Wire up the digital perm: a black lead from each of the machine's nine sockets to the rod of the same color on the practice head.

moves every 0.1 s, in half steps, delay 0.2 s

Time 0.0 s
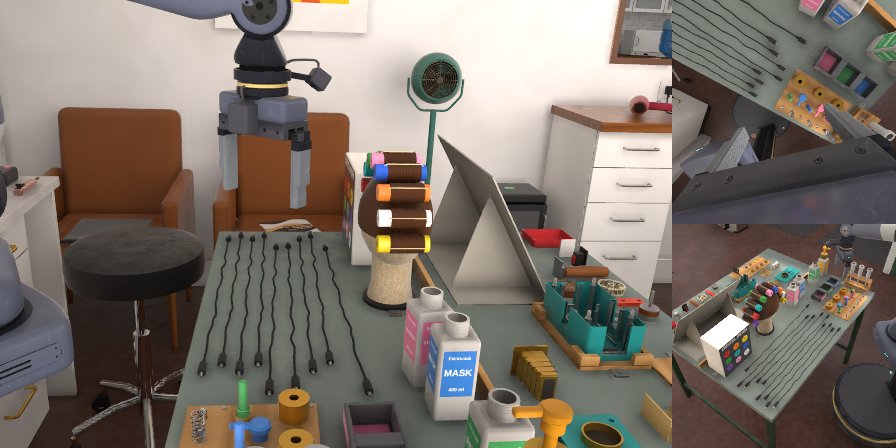C518 R478553446500600500580500440110e398467443

hold
B502503500
B509509500
B518518500
B527527500
B534534501
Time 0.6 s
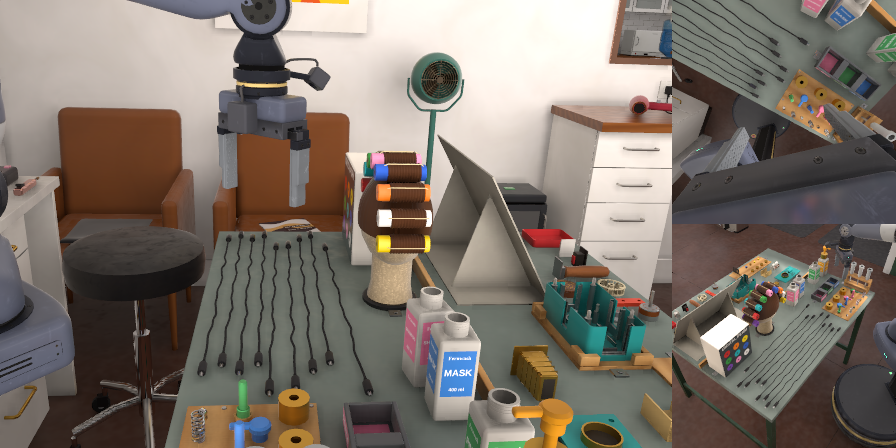C518 R477553453500600500580500440110e397467448

B539539501
B542543501
B545546500
B544545500
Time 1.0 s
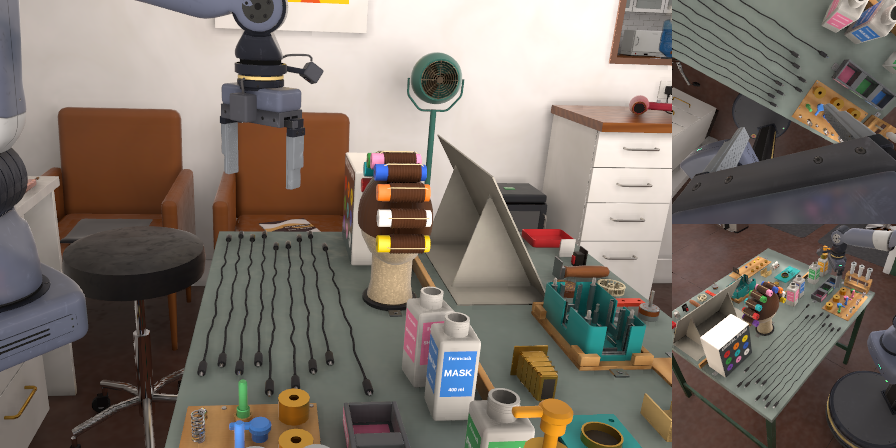C518 R474553474500600500580500441110e393467471

B542542500
B538538501
B533533501
B525526500
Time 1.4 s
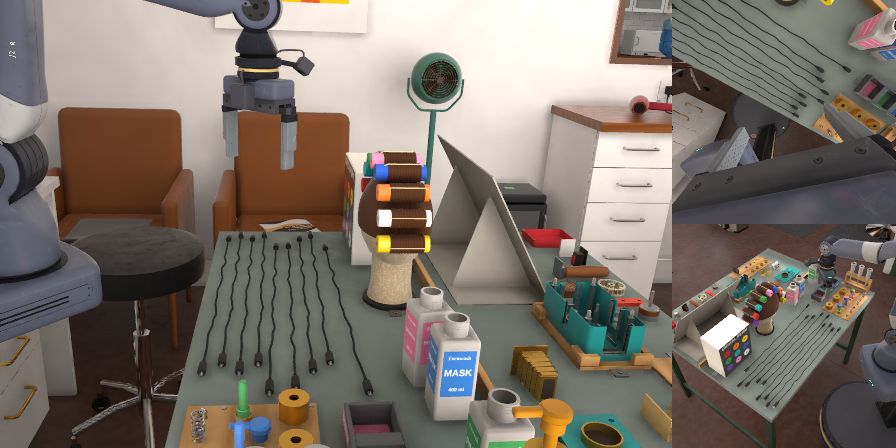C518 R469553503500600500580500441110e389467497

B516517500
B507508500
hold
hold
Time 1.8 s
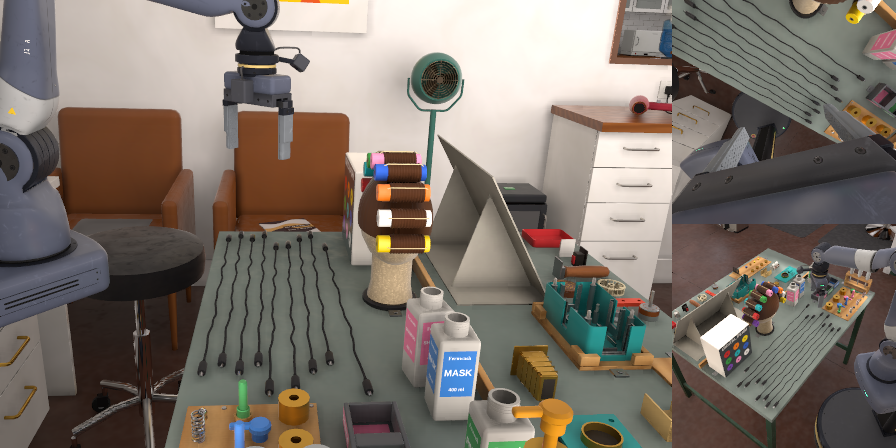C518 R468553512500600499580500441110e387467508

hold
hold
hold
hold
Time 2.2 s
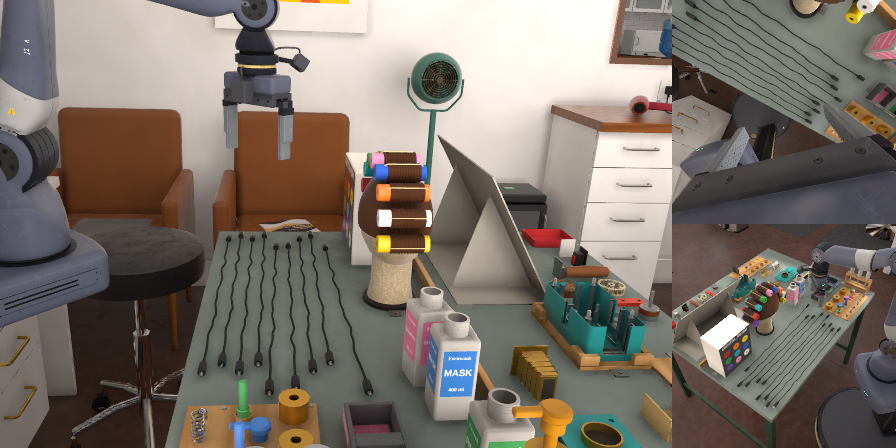C518 R468553511500600500580500441110e388467508

R484508521504498498460
R467516546507498495460
R452520565508498494460
R446526575510496492460
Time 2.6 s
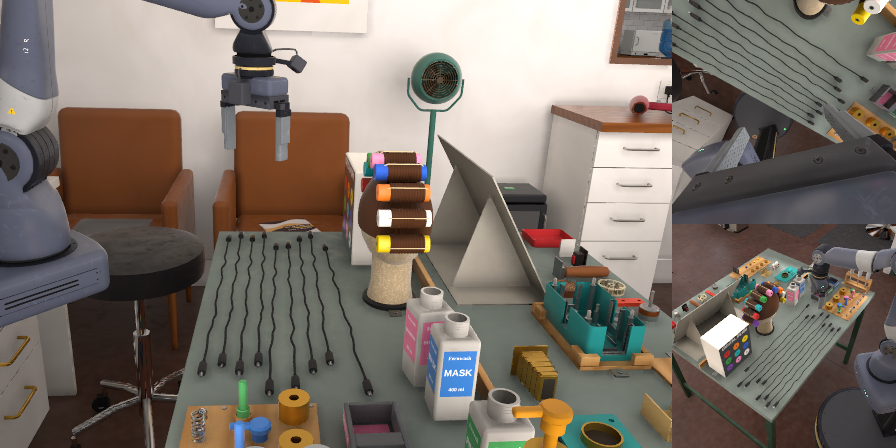C518 R463555517502600503581500441096e384466508

R444530579511496494460
R447532582510496495460
R455536589510496495460
R463540591510498495460
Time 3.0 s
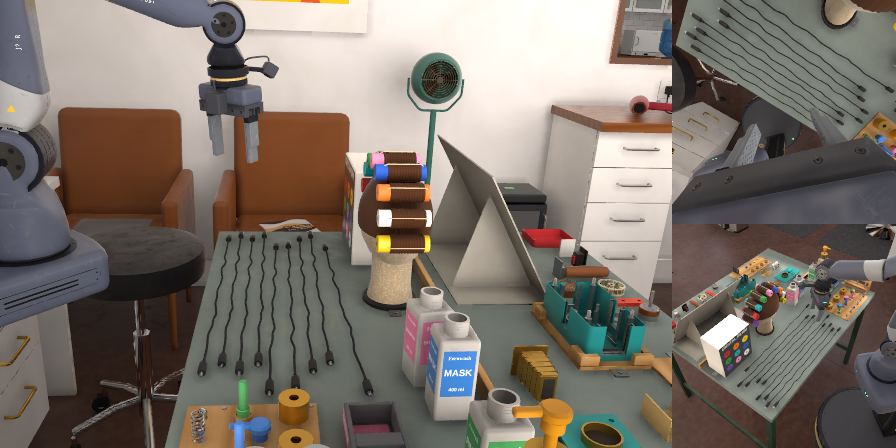C518 R453561533506599509583500444064e376465509

R475546590511498494464
R486550590511496494500
R500552589510496495500
R514554588510496495500
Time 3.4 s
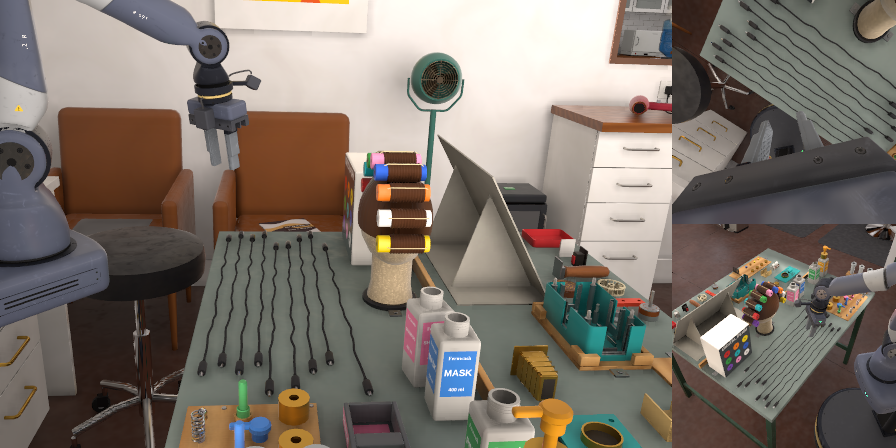C518 R447572555511598517584500446024e378465512

R528556582511496494500
R538556580511498494500
R546556574510498492500
R552556568510496492500
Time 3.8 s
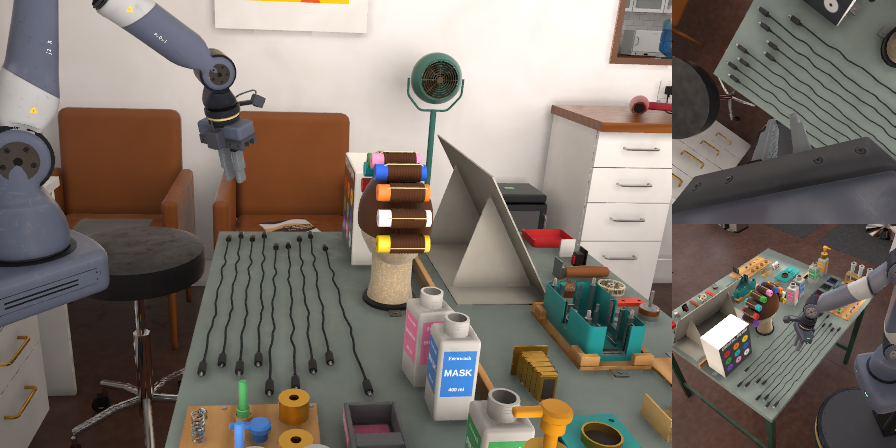C518 R451582570513596523585501448019e391469523

R552550558511496494500
R549544550511496494500
R540534539510496492500
R530526530508498494500
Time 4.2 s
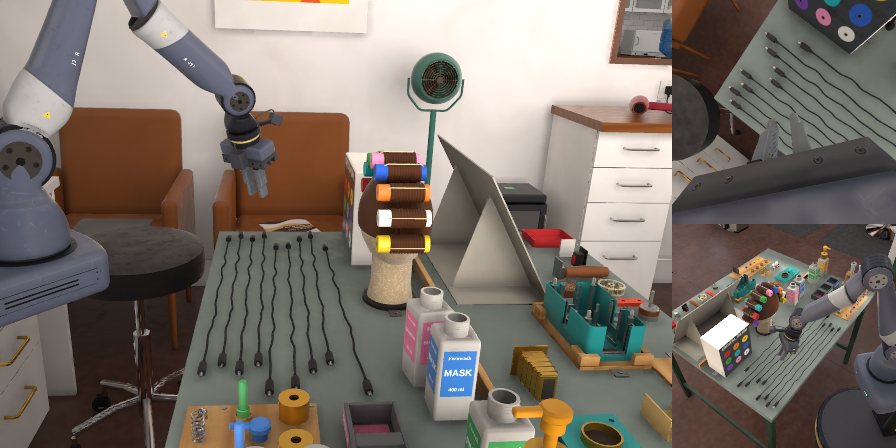C518 R462594584517594530587500450019e404477533

R516514515
hold
R501498499501500499500
hold
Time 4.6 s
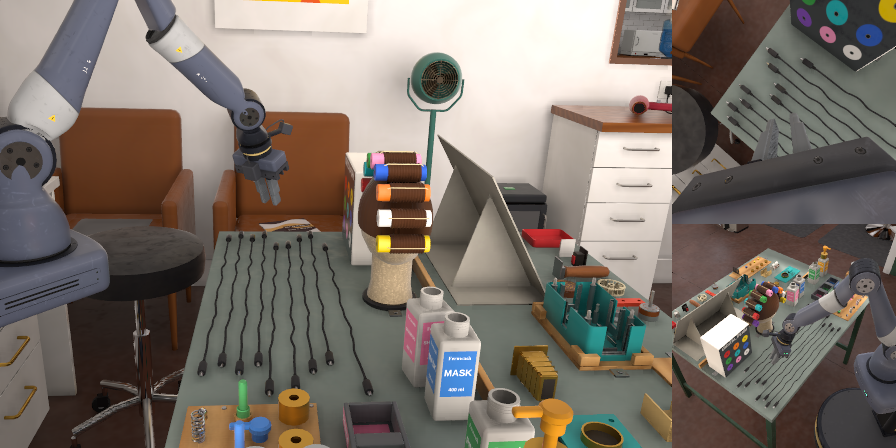C518 R466597588519592533587500451019e408480536

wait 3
R499498499
hold
R499498499
hold
hold
R520514507500488497500
R542530519498476493500
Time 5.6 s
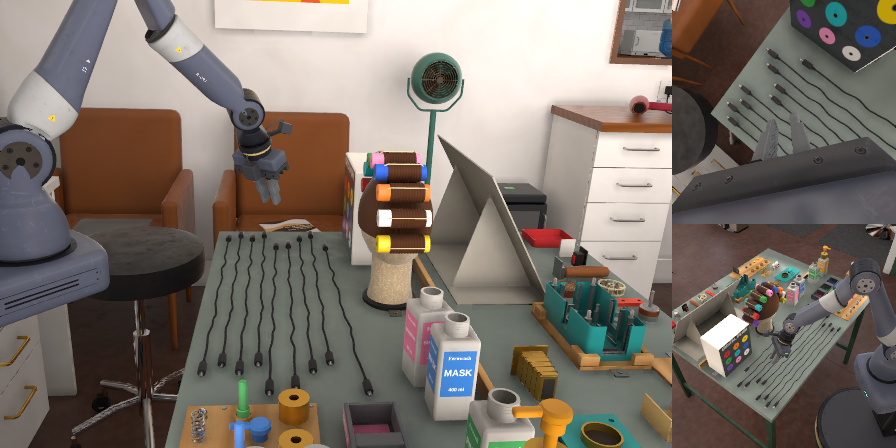C518 R466597588519592534587500451019e408480536

R559546527498470493500
R567550531500470492500
R572554533500472492500
R571552532498472490500
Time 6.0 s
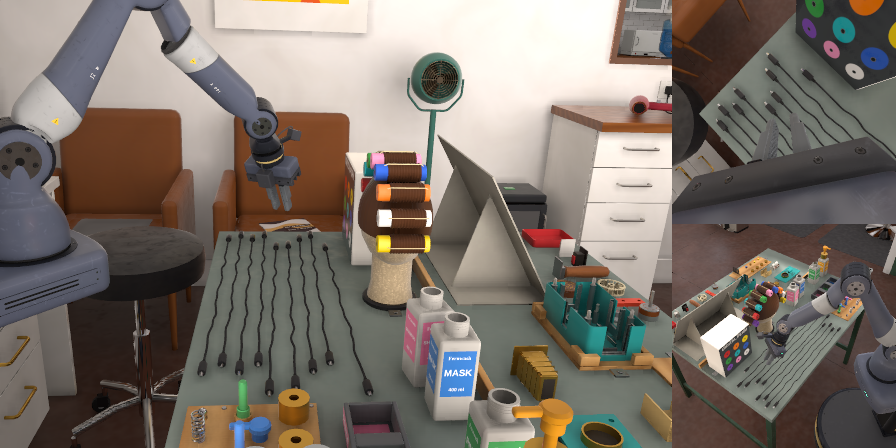C518 R477606593517592536595495469019e419490541

R564546528498472490500
R557540527500472492500
R546532520500472492500
R535524515500474492500
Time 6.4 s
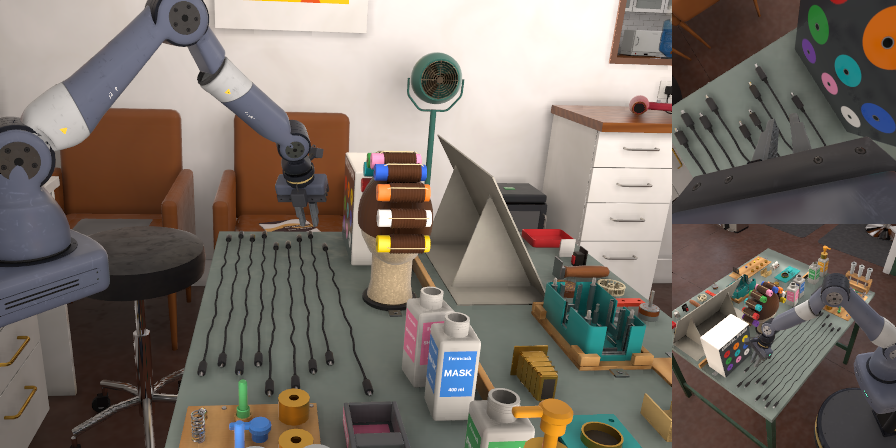C518 R491617600514591539599489490019e431504546

R517512508500484494500
R506502503
hold
hold
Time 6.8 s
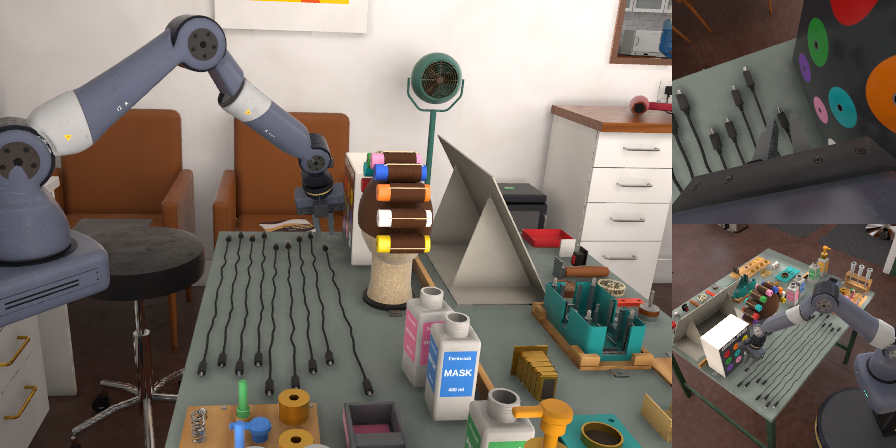C518 R496620603513591540599485503019e434510547

R497520497499500499500
R496540499
R497542500
R499528499
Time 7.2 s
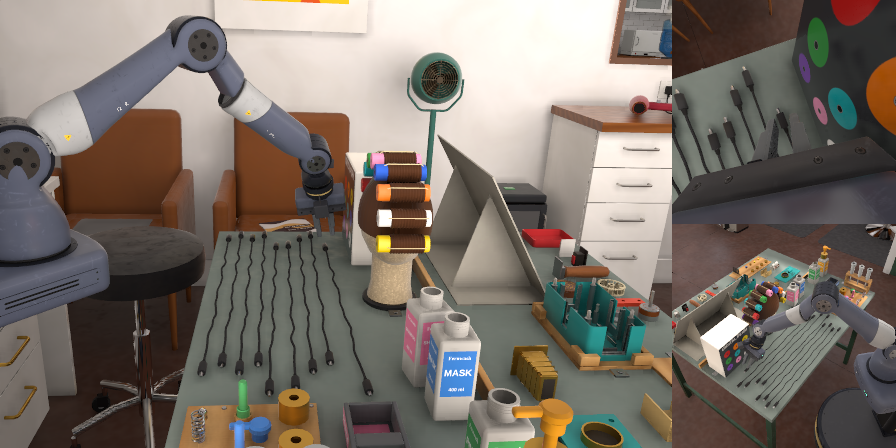C518 R496623602513591539599484503019e436513548

R500516497
hold
hold
R499498499500500500481
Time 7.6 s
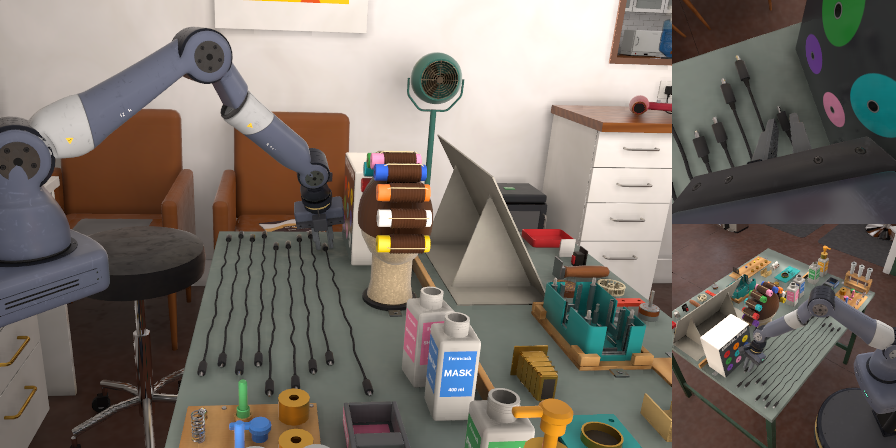C518 R496629602513591539599484503019e437516548

hold
hold
hold
hold
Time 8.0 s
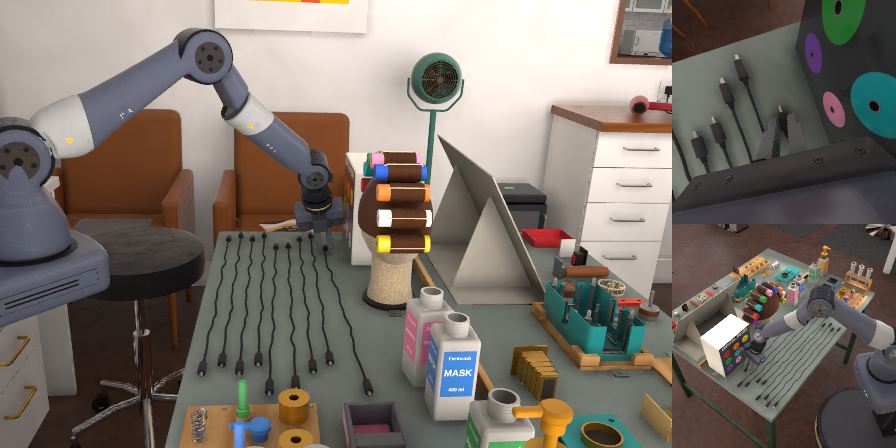C518 R496629602513591539599484503012e437516548

hold
R493494499501514501500
R487488496503530503500
R483484495503536503500
R483484495503536503500
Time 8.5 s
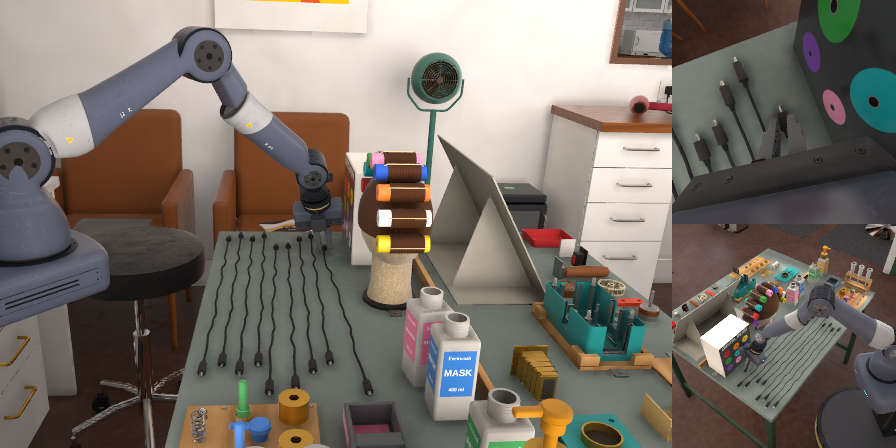C518 R495628602518591538598486488012e435513549

R481482494503536503500
R481478488503536503500
R485476481502534504500
R489476476503534506500
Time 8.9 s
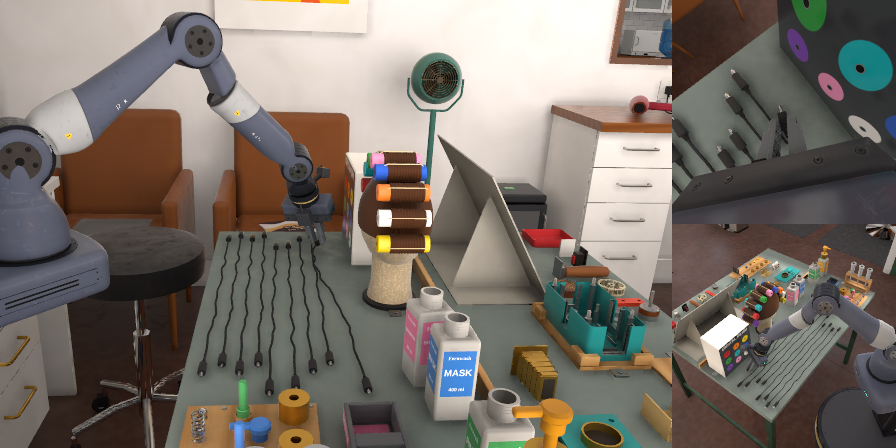C518 R491624600526590534592488462012e431507549

R493480469503536506500
R498482466503536503500
R504482466503536503500
R507486469502536504500
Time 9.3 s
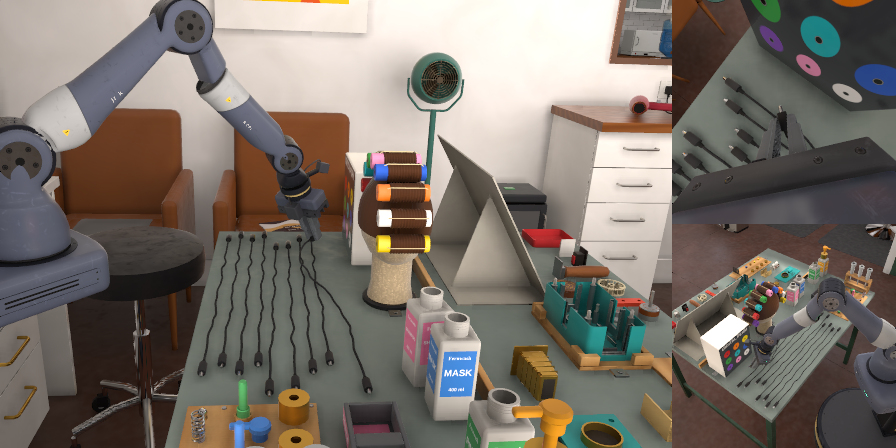C518 R490620594531591529579492439012e427501547

R510488471502536504500
R511490473503538503500
R514494478503536503500
R516496482503536503500
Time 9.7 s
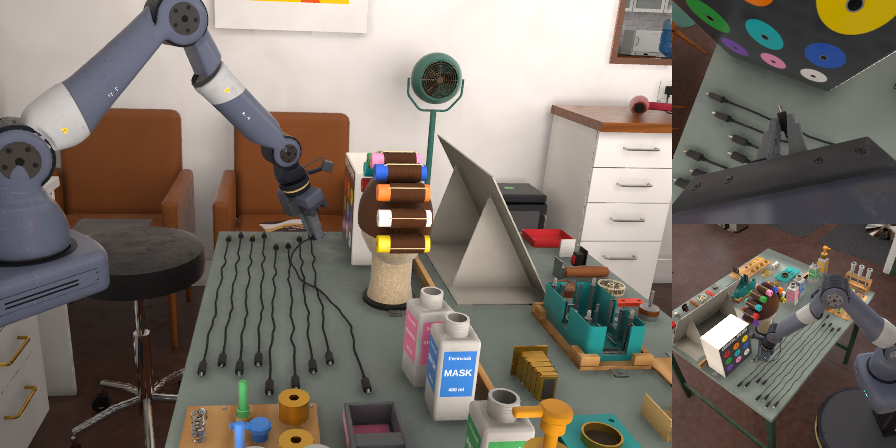C518 R492618589535591522562495422012e426499546

R518498489502536504500
R517502494502536504500
R515504498503536503500
R513502501503534503500
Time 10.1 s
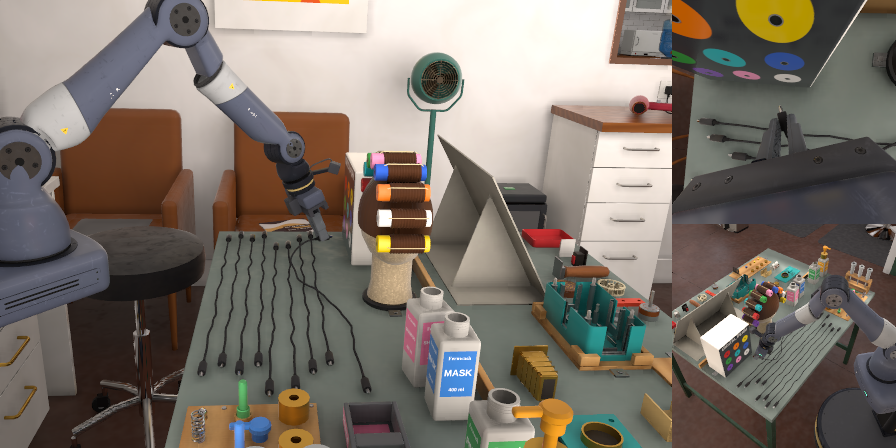C518 R497618586538592513537498407012e427501547

R507500501503522503500
hold
hold
hold
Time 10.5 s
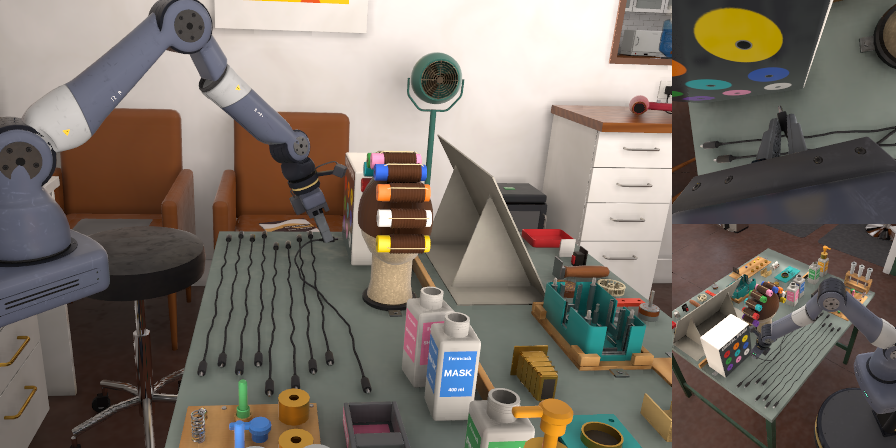C518 R498618587538592509524500403012e428502548

hold
R514498502500516500500
R527498506500530500500
R530498506500522500500
R523498502
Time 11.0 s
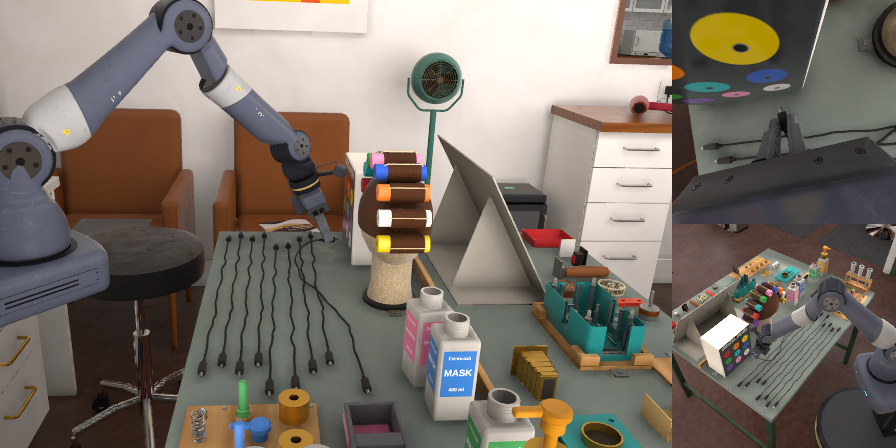C518 R500618587538592506517500401012e429505549

R518498500501502499500
R517498499
R517498499
R521498500
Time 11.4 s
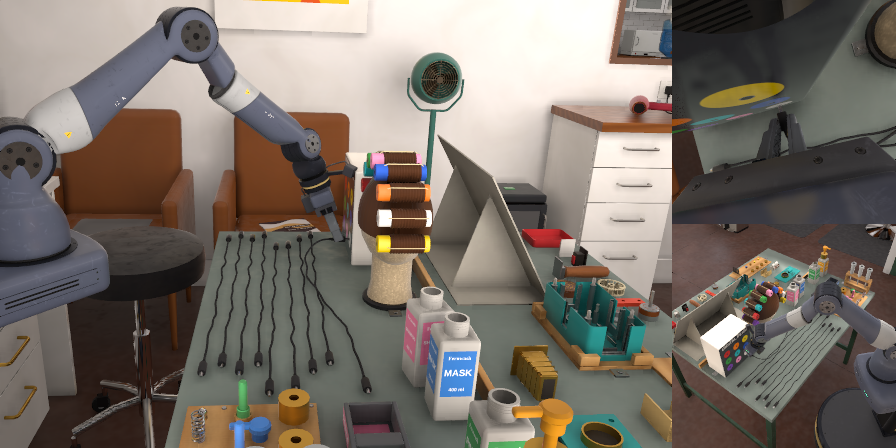C518 R505618588539592504510500400012e430507550

R524498500
R528498501
hold
hold
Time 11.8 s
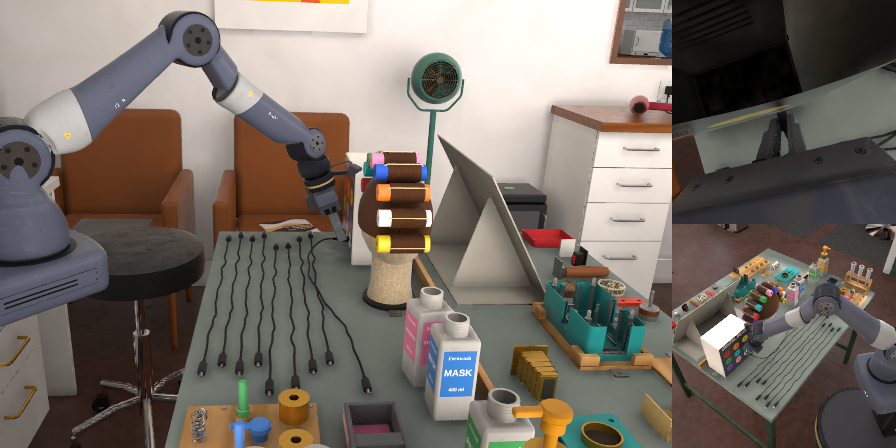C518 R507618588537593503510500400012e432509550

hold
R511496499
R501496499501500493510
R499496499501500496507
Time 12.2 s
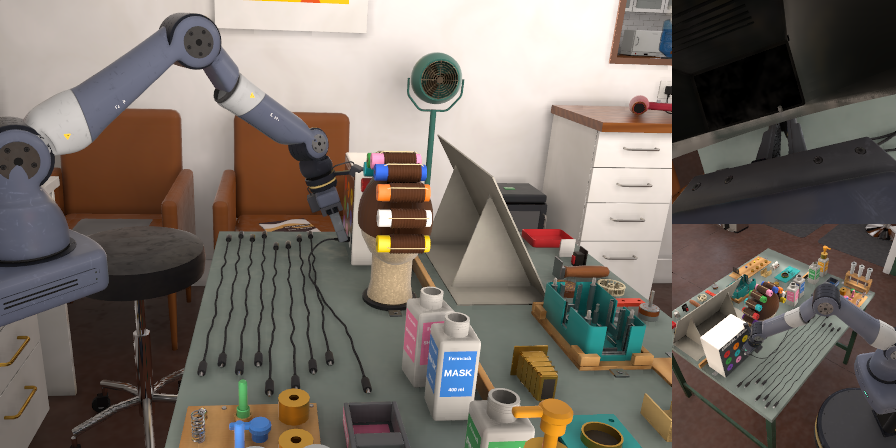C518 R507618588537593504510500400012e432509550

hold
hold
R497496497
R491480498
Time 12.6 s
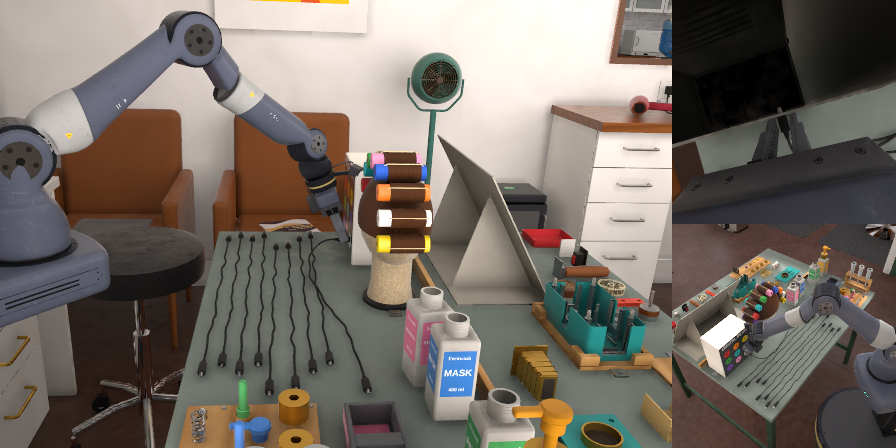C518 R507618588538592504510500400019e431508550

R486464498499498499500
R479462500499484499500
R476476503500470500500
R475486513500464500500
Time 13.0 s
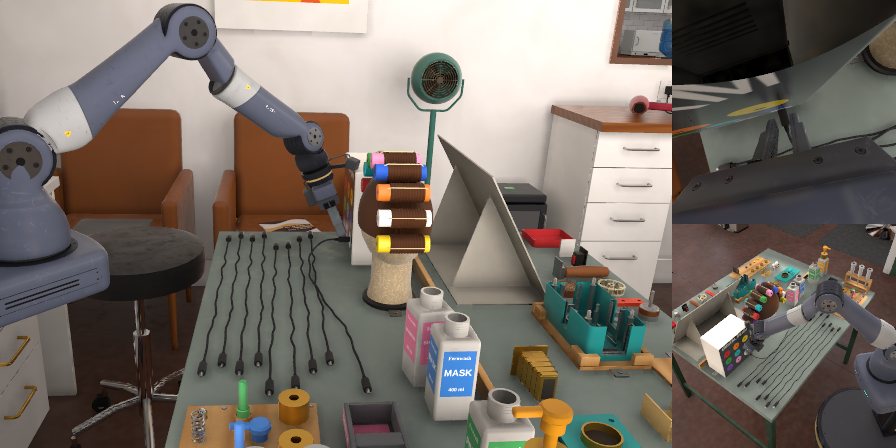C518 R504612588538592506518499402019e428503548

R476492527500464500500
R475498539500462500500
R477504544500462500500
R477506546501464501500
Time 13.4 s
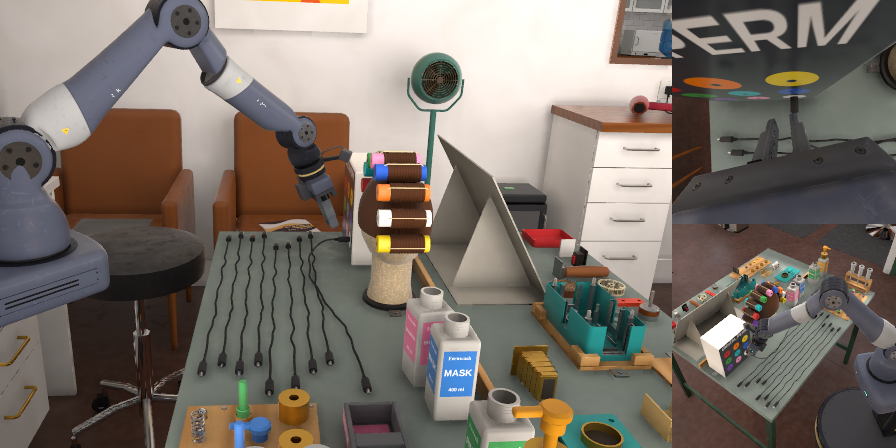C518 R499611595535592517544499410019e426500548

R477504549501464501500
R477504549500462500500
R477506549501462499500
R478506548501464499500
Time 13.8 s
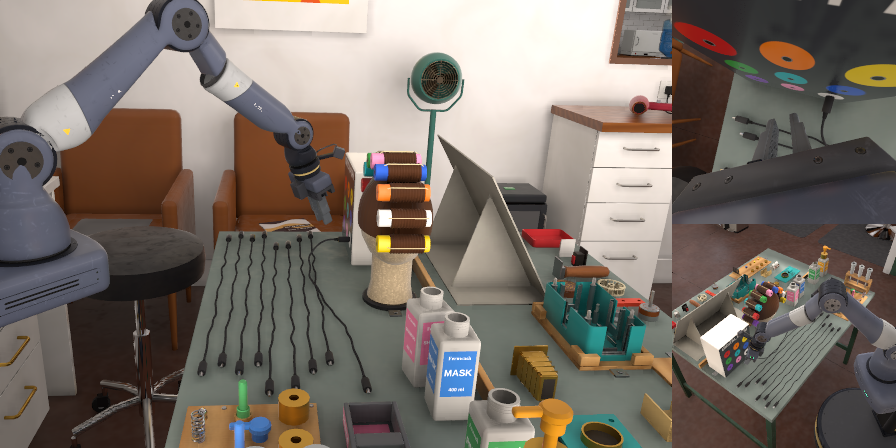C518 R494612604530592525565500424019e426502551

R478504548500462500500
R478506545500462500500
R482506541500464500500
R485508535500464500500
